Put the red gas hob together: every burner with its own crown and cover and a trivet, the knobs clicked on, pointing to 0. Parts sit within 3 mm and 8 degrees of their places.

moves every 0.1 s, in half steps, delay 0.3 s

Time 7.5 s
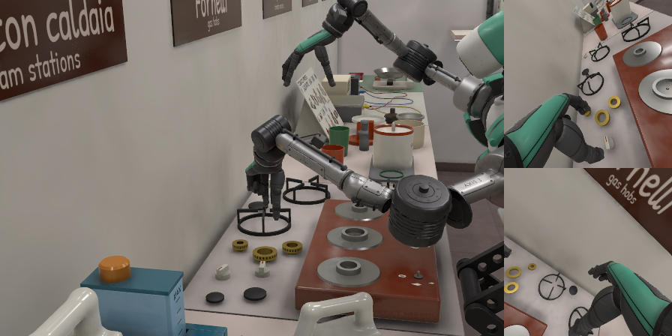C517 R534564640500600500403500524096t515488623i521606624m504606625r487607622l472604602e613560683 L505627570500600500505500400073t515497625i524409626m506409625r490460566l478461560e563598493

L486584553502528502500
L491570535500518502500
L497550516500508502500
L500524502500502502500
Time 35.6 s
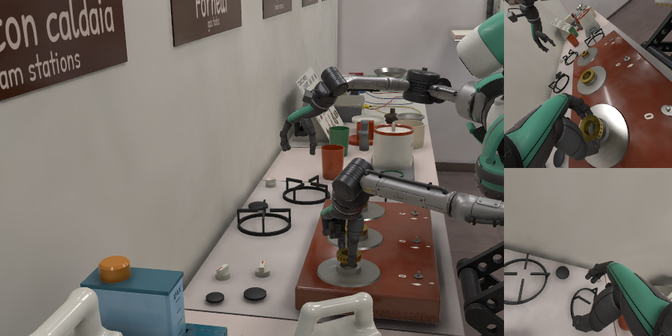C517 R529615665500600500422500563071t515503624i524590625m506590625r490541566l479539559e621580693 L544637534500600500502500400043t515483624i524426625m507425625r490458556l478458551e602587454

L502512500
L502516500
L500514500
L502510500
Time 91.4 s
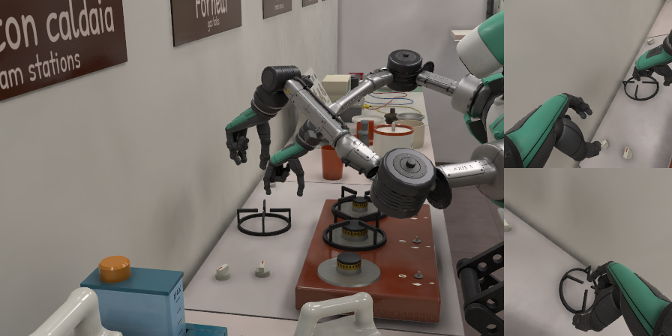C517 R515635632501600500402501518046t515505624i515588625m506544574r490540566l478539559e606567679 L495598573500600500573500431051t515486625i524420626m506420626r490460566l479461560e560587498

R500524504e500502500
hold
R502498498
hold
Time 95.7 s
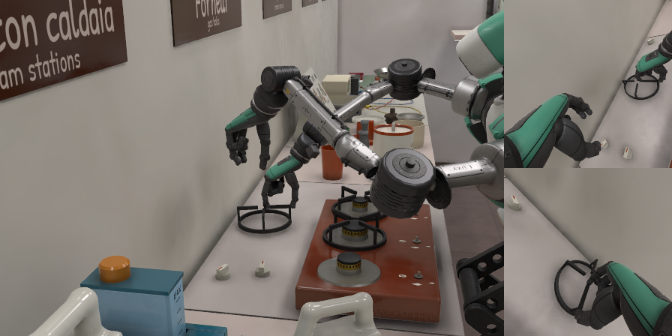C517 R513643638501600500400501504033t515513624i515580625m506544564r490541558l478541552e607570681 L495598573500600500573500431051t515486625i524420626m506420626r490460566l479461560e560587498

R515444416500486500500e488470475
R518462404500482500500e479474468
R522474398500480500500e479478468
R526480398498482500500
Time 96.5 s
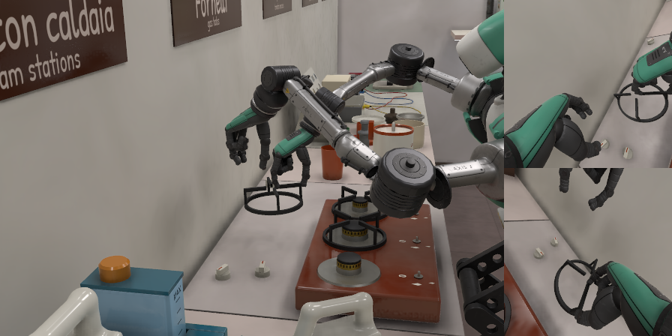C517 R520621606501600500401501483034t515513624i515580625m506545563r490543556l478542551e601559671 L495597573500600500573500431051t515486625i524420626m506420626r490460566l479461560e560587498

R544480404498484500500
R549482406498484500500e484480455
R551484406498484502500
R551482408500484502500
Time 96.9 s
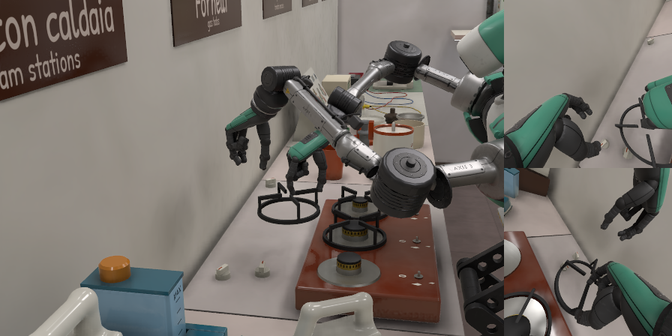C517 R530618582500600500405500469034t515513624i515580625m506545563r490543556l478542551e597557662 L495598573500600500573500431051t515486625i524420626m506420626r490460566l479461560e560587498

R555484409500484500500
R557490409498484500500
R555500413498486500500
R550518422498488500500
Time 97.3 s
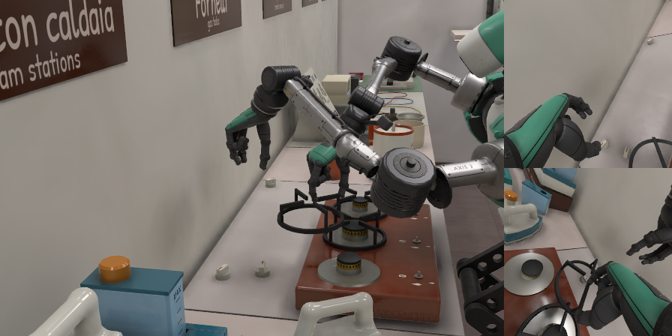C517 R541615562500600500409500458034t515513624i515580625m506545563r490543556l478542551e594553651 L495598573500600500573500431051t515486625i524420626m506420626r490460566l479461560e560587498

R541538436498490500500
R527554460500492502500e489510463
R514558481500496502500
R505544494
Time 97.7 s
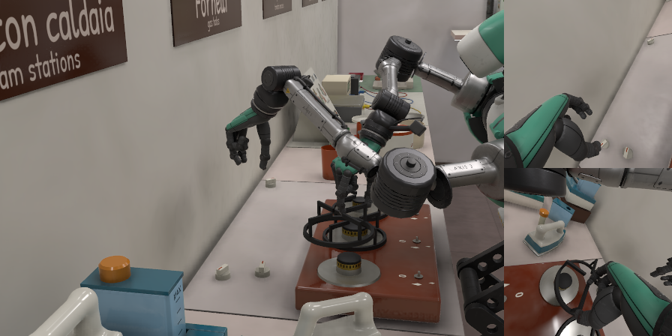C517 R551617546500600500413500450034t515513624i515580625m506545563r490543556l478542551e591553640 L495598573500600500573500431051t515486625i524420626m506420626r490460566l479461560e560587498

R502526500498500500500
R500510500
hold
hold
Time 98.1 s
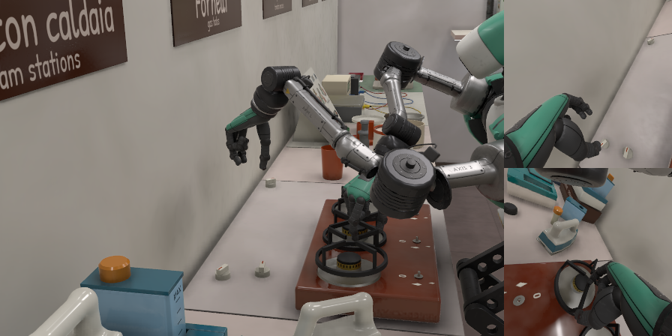C517 R553628542500600500415500448034t515513624i515580625m506545563r490543556l478542551e589556636 L495598573500600500573500431051t515486625i524420626m506420626r490460566l479461560e560587498

hold
R502498502
hold
hold
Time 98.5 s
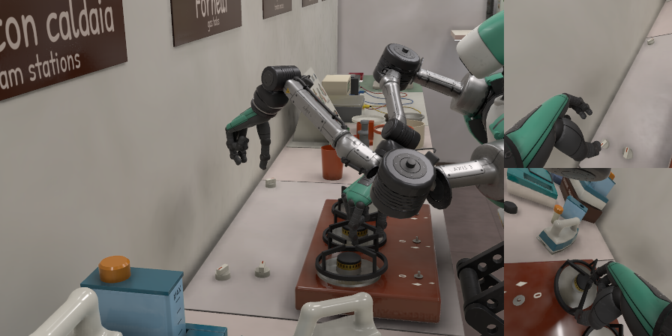C517 R553630542500600500415500448034t515513624i515580625m506545563r490543556l478542551e589557636 L495598573500600500573500431051t515486625i524420626m506420626r490460566l479461560e560587498

R500496500
Rt503524495
hold
R500498500
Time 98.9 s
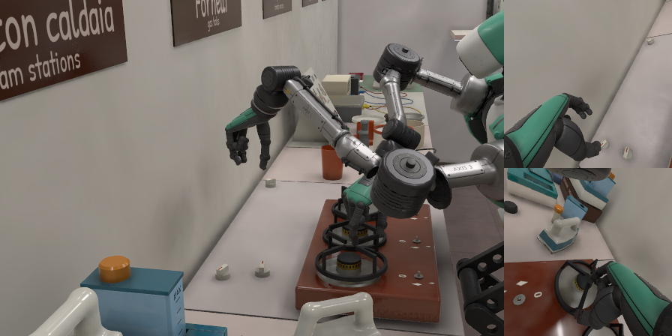C517 R554630542500600500415500448034t515513624i515580625m506545563r490543556l478542551e589557636 L495598573500600500573500431051t515486625i524420626m506420626r490460566l479461560e560587498

R496500498
R492504497e492520501
R494508496e488530503
R498512498e492524505
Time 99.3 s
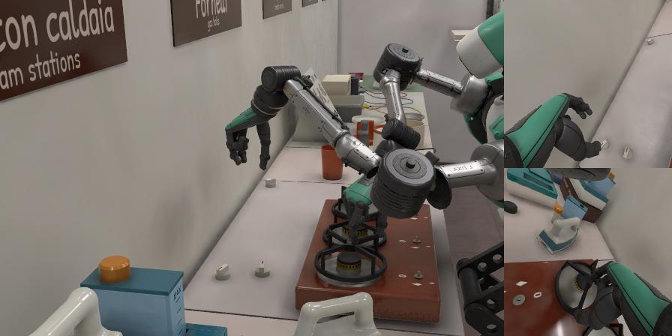C517 R553630542500600500415500448034t516513624i515580625m506545563r490543556l478542551e589557636 L495598573500600500573500431051t515486625i524420626m506420626r490460566l479461560e560587498

R502512500t500524496e495520506
R502508500e495520506
R502504500e495522506
R502506500e495522506
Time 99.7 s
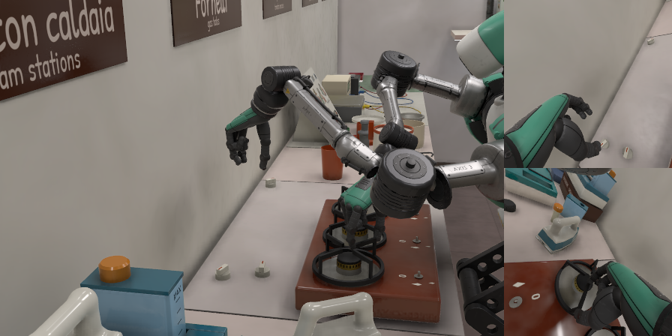C517 R552632542500600500415500448034t517513624i515580625m506545563r490543556l478542551e587563637 L495598573500600500573500431051t515486625i524420626m506420626r490460566l479461560e560587498

hold
R500498500
hold
hold
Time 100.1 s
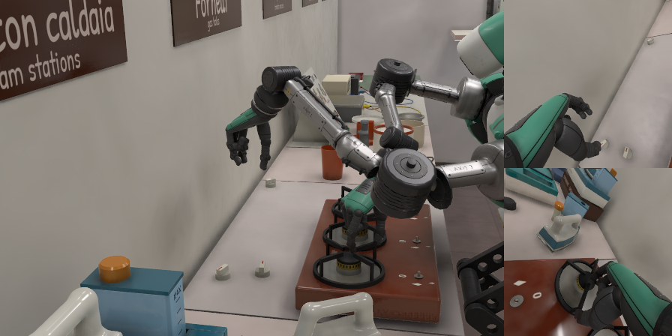C517 R552634542500600500415500448034t515513624i515580625m506545563r490543556l478542551e586566637 L495598573500600500573500431051t515486625i524420626m506420626r490460566l479461560e560587498

hold
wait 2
Rt500512499i501488499 L494516496500498500500t500494500i500506500m500506500
Rt500499500i500499500 L485536491500496500500t500489500i500512500m500512500
Ri500501500 L475564486498492500500t500488500i500513500m500512500
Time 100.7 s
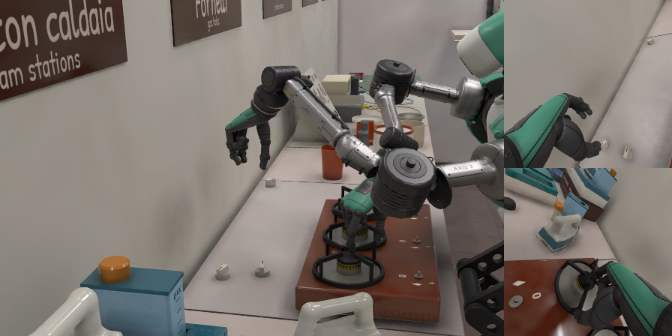C517 R552634542500600500415500448034t515513624i515580625m506545563r490543556l478542551e586566637 L495598573500600500573500431051t515486625i524420626m506420626r490460566l479461560e560587498

R500494500t500499500i500502500 L466586483500488500500t500490500i500507500m500506500
R500480500t500499500i500502500 L462598481500488500500t500496500i500504500m500504500
R498466506t500498500i500503500 L460600479500488502500t500500499i500502499
R495460537500504500500t500493500i500507500m500499504r500498504l500499503 L460600479500488502500t500496499i499504499m500505499r500500499l500500499
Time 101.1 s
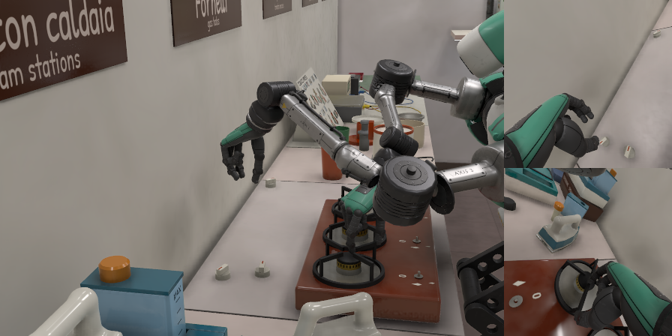C517 R552634542500600500415500448037t515511624i515581625m506545563r490543556l478542551e586566638 L490611570500600500576499435028t515475625i524433626m506432626r490460566l479461560e561592497

R490458569500510500500t500494500i500506500m500499507r500499504 L462600479500488500500t500499500i499500500m500501500r500499500l500500499
R485464589500514500500t500496500m500498508r500498507l501498506 L464600483500488500500i500499500r500500501l500500501
R484474598502514500500m500500506 L471596486500490502500r500500501l500500501e504528506
R484484600502516498500t500501500m500500504r500500504l500500503 L483576491500494502500e504520502
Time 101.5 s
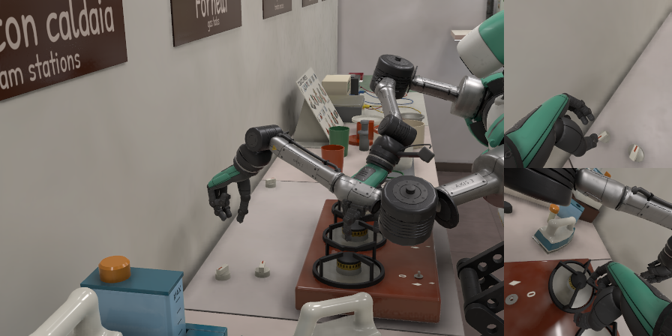C517 R551626549500600499413500451045t515505624i514588626m506544567r490542559l478541553e588562645 L481632565500600500582499442021t515472624i523436625m506435625r490460565l479461559e563601497

R484486600500516498500t500501500m500501503r500500502l500500502 L492550495
R484484600500516500500r500500502l500500502 L498526498
R482484602502516500500m500500501
R482484600502516500500r500500502
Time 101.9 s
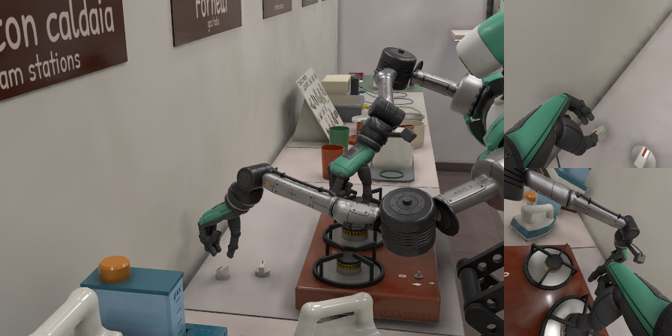C517 R547621571500600499408500461046t515505624i514588625m506543573r490541564l478540558e595561662 L477649563500600500584500446023t515473624i524434625m506434626r490460566l479461560e564606498

R484484600502514500500r500499501
R482484600502514500500e550498552
R482486600500516500500
R484484600500516500500
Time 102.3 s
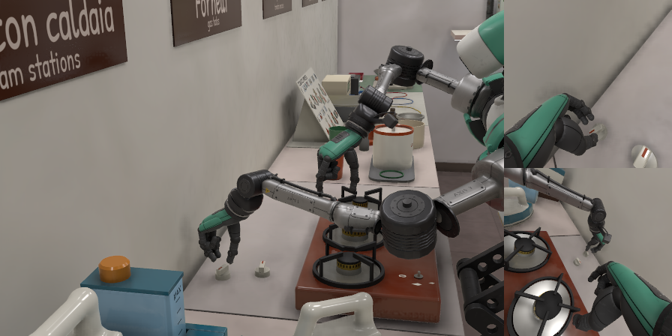C517 R543618592500600500404500472046t515505624i514588625m506544574r490541566l478539559e605562676 L477650563500600500584500446023t515473624i524434625m506434626r490460566l479461560e564606498

R484484602502516500500
R482484602502516500500
R482486600500516500500
R482490598500516500500
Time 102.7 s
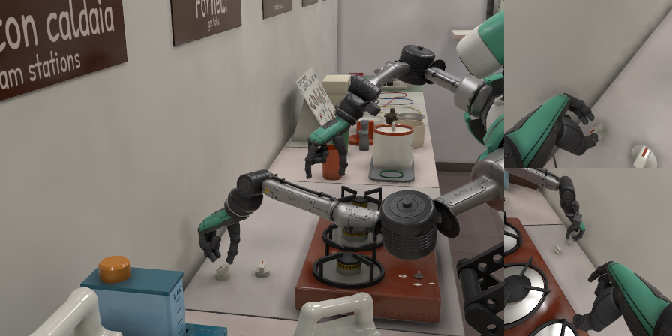C517 R539615614500600500401500484046t515505624i514588625m506543574r490540566l478539559e616563686 L477650563500600500584500446023t515473624i524434625m506434626r490460566l479461560e564606498

R483494592502514500500e536508521
R489506565502510500500e523504512
R495516535500506500500
R497516514
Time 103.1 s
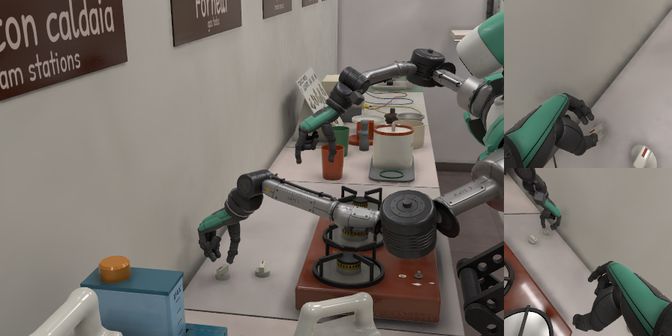C517 R535613637500600500400500496046t515505624i514588625m506543574r490540566l478539559e625566693 L477650563500600500584500446023t515473624i524434625m506434626r490460566l479461560e564606498

hold
hold
hold
L500504500
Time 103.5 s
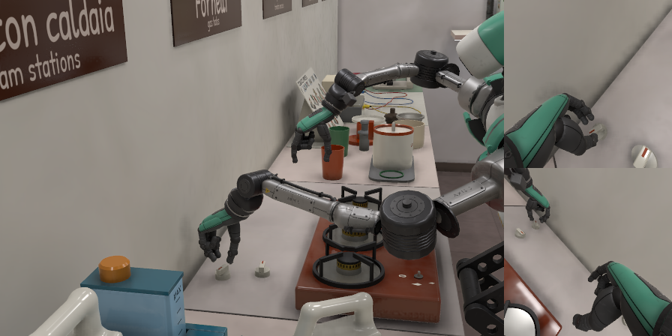C517 R535615640500600500400500498046t515505624i514588625m506543574r490540566l478539559e627567694 L477650563500600500584500446023t515473624i524434625m506434626r490460566l479461560e564606498

L498512500
L498522500
L498528500
L500524500
L500516500
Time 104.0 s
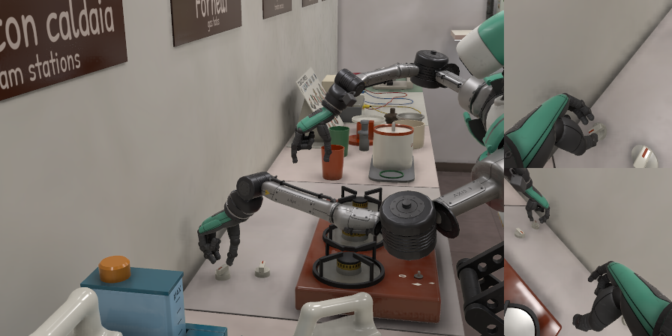C517 R535615640500600500400500498046t515505624i514588625m506543574r490540566l478539559e627567694 L477653563500600500584500446023t515473624i524434625m506434626r490460566l479461560e564607499

hold
L502502502
hold
hold
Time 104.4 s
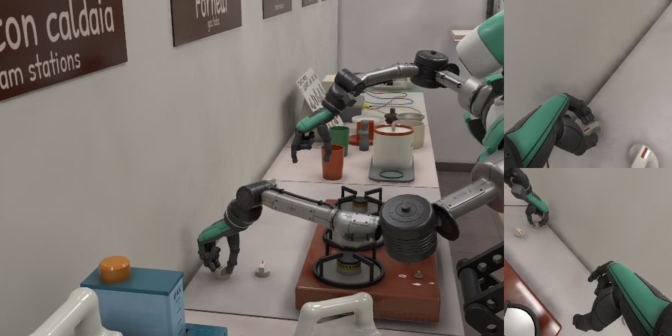C517 R535615640500600500400500498046t515505624i514588625m506543574r490540566l478539559e627567694 L476657563500600500584500446023t515473624i524434625m506434626r490460566l479461560e564609499

Lt500497500i500502500m500503500
Lt500494500i500504500m500506500
Li500504500
Lt500495500i500504500m500506500
Lt500501500i500504500m500501499
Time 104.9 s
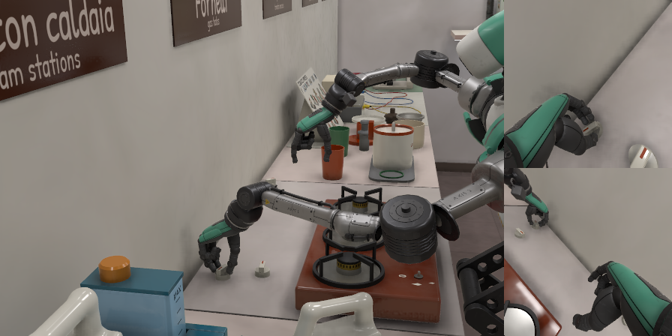C517 R535615640500600500400500498046t515505624i514588625m506543574r490540566l478539559e627567694 L477657563500600500584500446018t515470625i524437625m506437626r490460566l479461560e564609499

Li500504501
Lt500501499i500505500
Li500506500
Lt500498500i500504500
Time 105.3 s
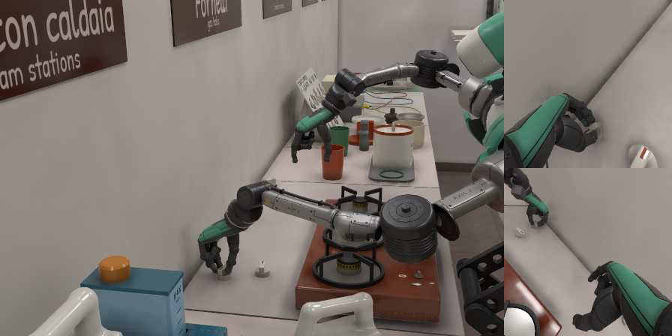C517 R535615640500600500400500498046t515505624i514588625m506543574r490540566l478539559e627567694 L477657563500600500584500446014t515470625i524441626m506439625r490460566l479461560e564609499

Lt501491498i499504498m500503499r500500499l500500499
Lt502484496i498506497m500506498r500500497l501500497
Lt502480494i498509496m500508497
L500496500r500500497
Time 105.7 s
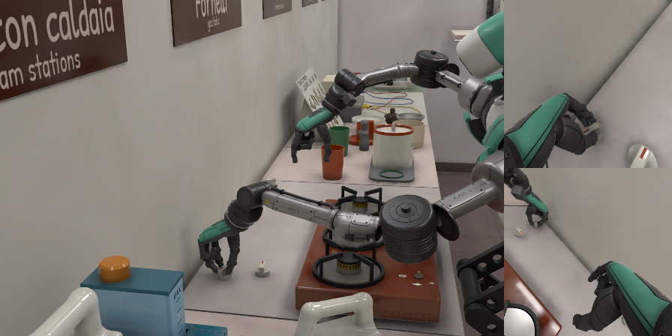C517 R535615640500600500400500498046t515505624i514588625m506543574r490540566l478539559e627567694 L477657563500600500584500446014t515471625i524443626m506439625r490460566l478461560e564609499

L500480500i497512496r500500497l501500497
L504458502m499506498r500500497
L519430507500504500500t502484495i498509497r500500497
L535410513500510500500r500500497l500500498
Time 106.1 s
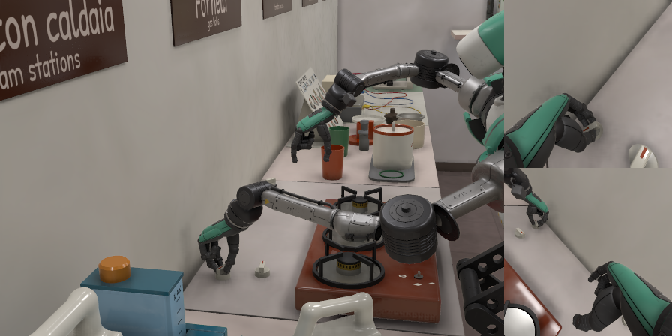C517 R535615640500600500400500498046t515505624i514588625m506543574r490540566l478539559e627567694 L477654563500600500584500446007t514465624i524444626m506443624r490460562l479461556e564608499

L558412519500518500500
L577428528500524500500m500506497r500499497l500500498e507478467
L591450533500526500500e510484469
L599464536500528498500e512492473
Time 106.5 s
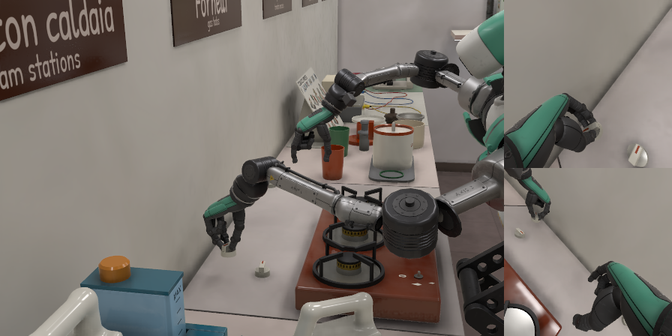C517 R535615640500600500400500498046t515505624i514588625m506543574r490540566l478539559e627567694 L486637567499600500579501439007t514465624i524444626m505443625r490460559l479461554e564604495

L604474540500530498500r499499499l500499499
L604482540500532498500
L606484540500532498500
L606484540500530498500r500499499l500499499
